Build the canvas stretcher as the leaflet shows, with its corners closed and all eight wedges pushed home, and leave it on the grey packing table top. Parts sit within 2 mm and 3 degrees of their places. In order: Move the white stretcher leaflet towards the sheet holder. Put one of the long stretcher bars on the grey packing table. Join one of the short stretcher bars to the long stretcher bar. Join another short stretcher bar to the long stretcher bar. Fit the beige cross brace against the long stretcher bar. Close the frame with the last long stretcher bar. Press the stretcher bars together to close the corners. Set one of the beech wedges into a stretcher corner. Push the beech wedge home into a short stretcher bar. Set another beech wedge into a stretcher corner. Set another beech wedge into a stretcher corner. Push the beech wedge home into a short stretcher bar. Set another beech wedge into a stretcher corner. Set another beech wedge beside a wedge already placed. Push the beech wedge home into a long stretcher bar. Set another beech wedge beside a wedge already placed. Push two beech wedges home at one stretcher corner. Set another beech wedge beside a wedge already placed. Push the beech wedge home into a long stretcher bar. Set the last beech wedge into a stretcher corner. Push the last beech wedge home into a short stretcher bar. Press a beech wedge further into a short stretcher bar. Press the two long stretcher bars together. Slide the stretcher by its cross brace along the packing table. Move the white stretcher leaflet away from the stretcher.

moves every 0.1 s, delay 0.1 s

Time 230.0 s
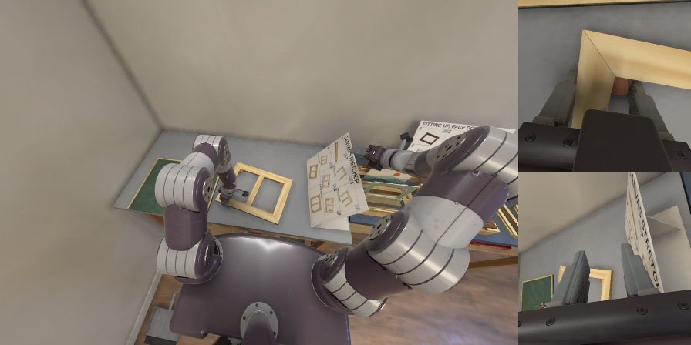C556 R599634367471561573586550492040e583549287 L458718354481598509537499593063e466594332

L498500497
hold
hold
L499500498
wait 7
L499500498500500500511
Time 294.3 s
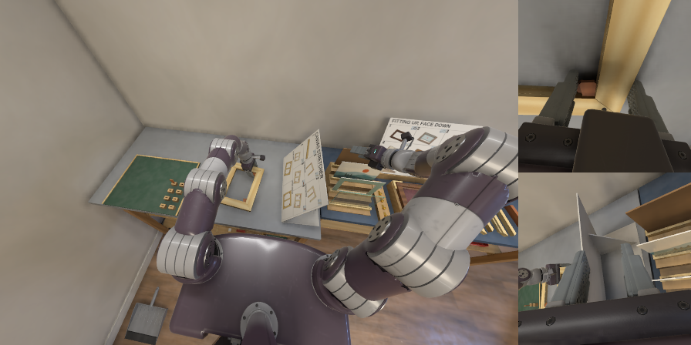C556 R599634367471561574586550492040e583550287 L493715399524597507528486595063e471611346

hold
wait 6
L499499499500500500500
hold
hold
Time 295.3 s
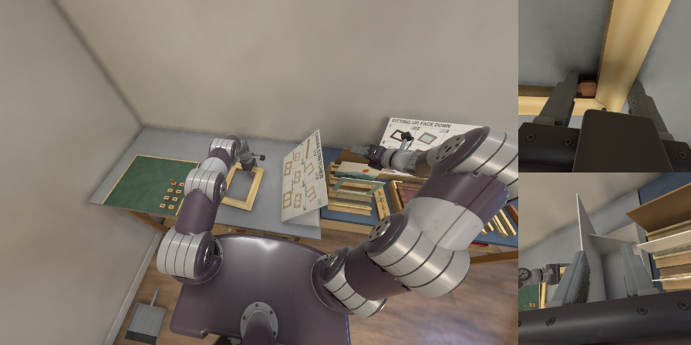C556 R599634367471561573586550492040e583549287 L493715399524597507529487595063e471611346

hold
L500499499501500500511
hold
hold
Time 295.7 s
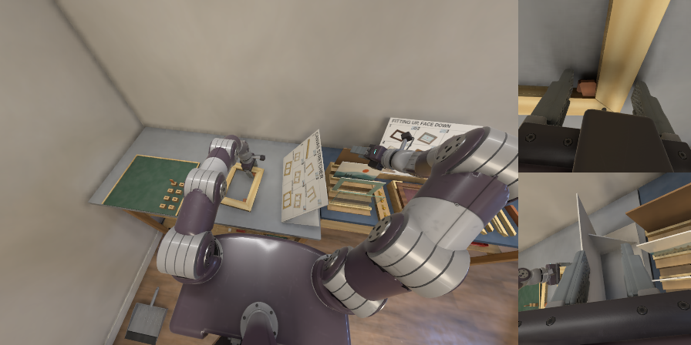C556 R599634367471561574586550492040e583549287 L493715399524597507529486595074e471611345

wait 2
L499496500
L500492500500499499500
L500486499
L499484499
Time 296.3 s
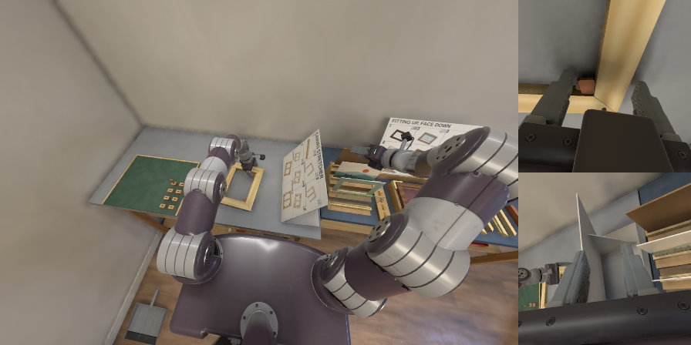C556 R599634367471561573586550492040e583549287 L494713399524597507528486595074e471608345

L499489499
hold
hold
hold
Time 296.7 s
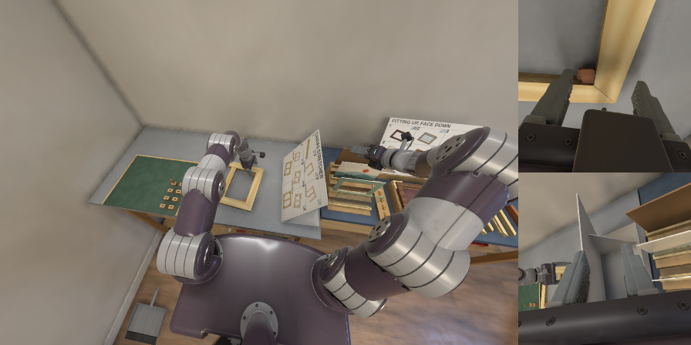C556 R599634367471561573586550492040e583549287 L494710399524597507528486595074e471606345

L499493499
L499486499
L500479499
L497476497500499500500
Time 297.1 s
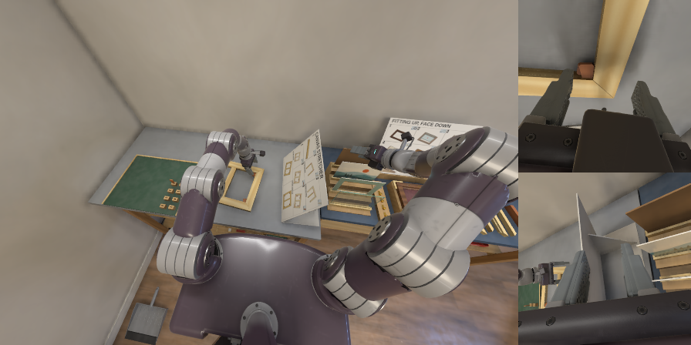C556 R599634367471561573586550492040e583549287 L494705399524597508528485595074e471601345

L484476494500493498500
L468480490500487495460
L456488487501481492460
L448495484501478490477
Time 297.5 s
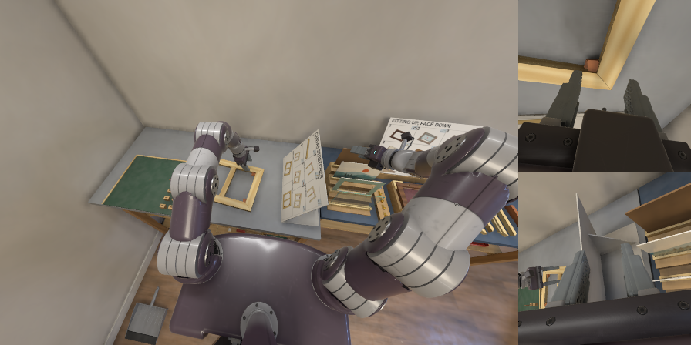C556 R599634367471561573586550492040e582549287 L482697396529595514509483598034e461589342

L445498483501477490500
L445499484501476491500
L445499484502476491500
L445498485502477491500
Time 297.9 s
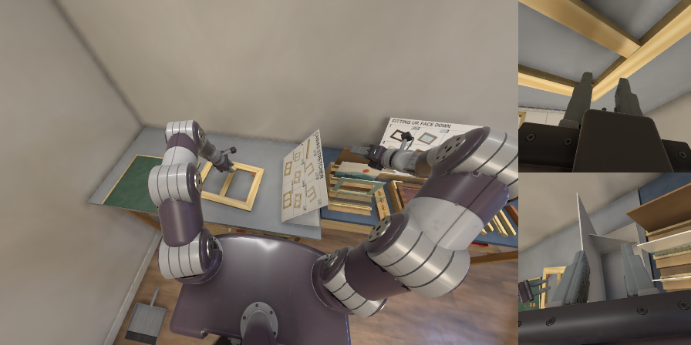C556 R599633367471561573586550492040e583549287 L458696389536589528471482594031e444586336

L446498485502477491500
L446499485503477491500
L445498485504477490500
L444498486504478491500
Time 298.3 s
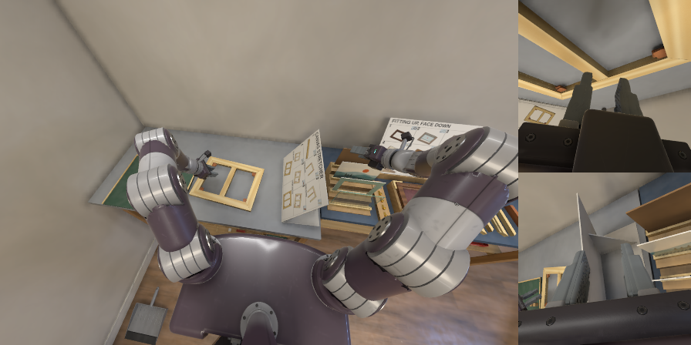C556 R599633367471561573586550492040e583550287 L434695383536582545439485577031e427587327

L444498486505478491500
L445498486505477491500
L444498485505477491500
L444498485506478491500
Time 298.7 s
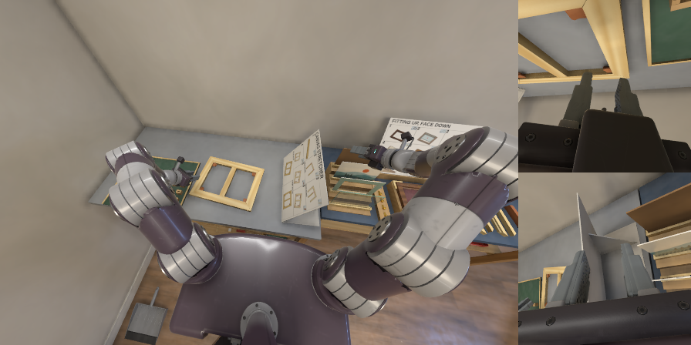C556 R599633367471561573586550492040e583550287 L409695377529573562415491551031e413591317

L443498486507478492500
L445498487506479492500
L453502488506482494500
L463507490505486496500
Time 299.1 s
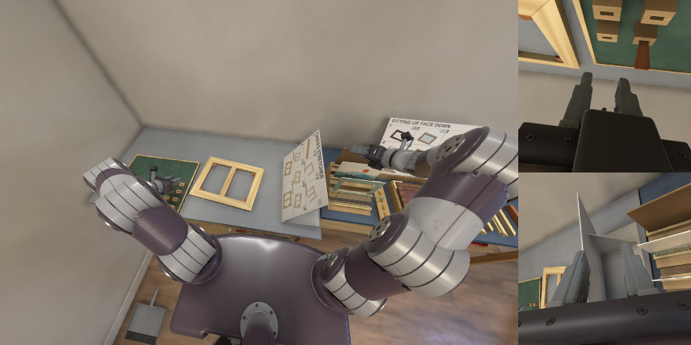C556 R599633368471561573586550492040e583550287 L385695372517564575403498523031e402597308

L479513494503492497500
L493516498501497499500
L500510500
L502503500
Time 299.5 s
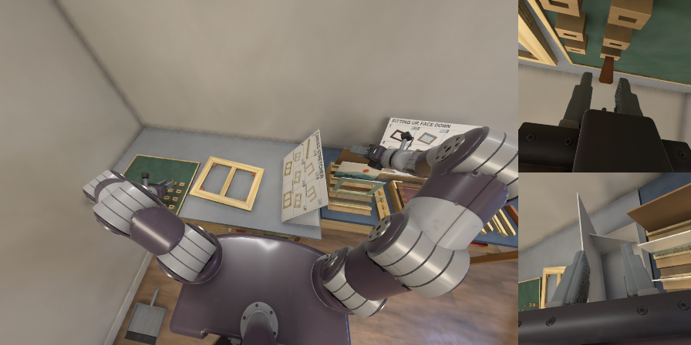C556 R599633368471561573586550492040e583550287 L380701370513561578401501516031e400605306

hold
hold
hold
hold
hold
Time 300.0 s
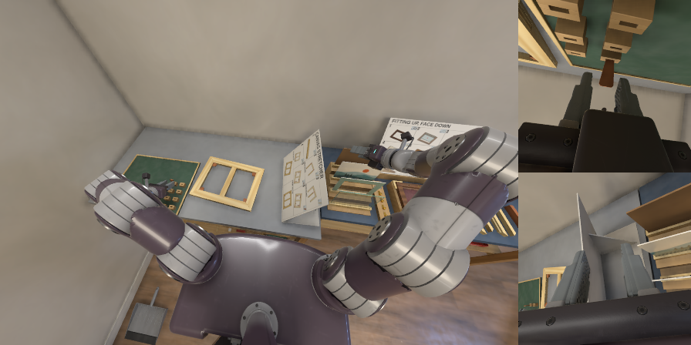C556 R599633368471561573586550492040e583550287 L380701371513561578401500516031e400605306

L502498499
hold
L501499499
hold
hold
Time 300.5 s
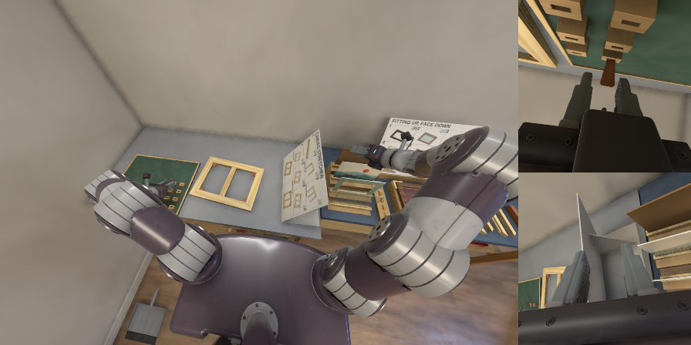C556 R599633368471561573586550492040e583550287 L380701371513561578401500516031e400604307

L500501502
L499504505500499500500
L499506507
L500507507
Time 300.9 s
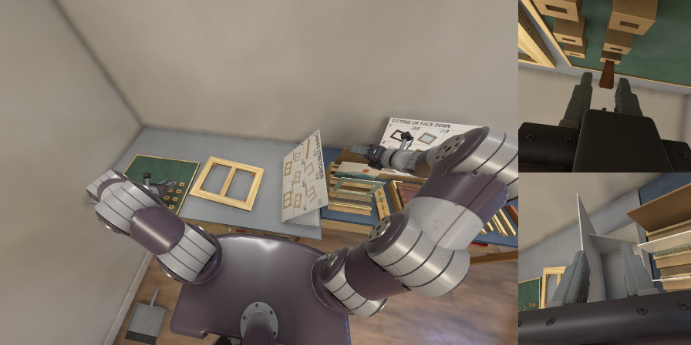C556 R599633368471561573586550492040e583550287 L379702372513561578401501515031e400607308

L499505506501499501500
L499503503
L500501501
hold
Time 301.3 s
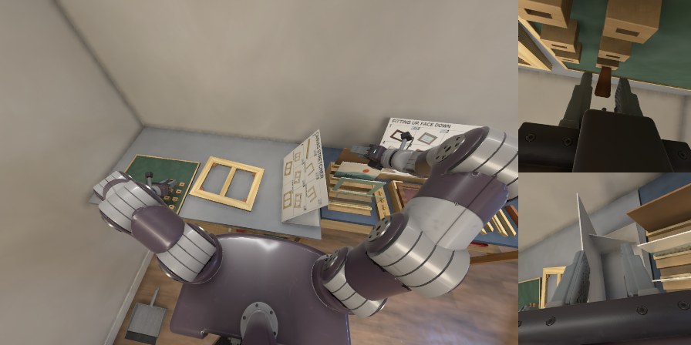C556 R599633368471561573586550492040e583550287 L379705375512561579401500515031e400609309

hold
L501499499500500500469
hold
hold
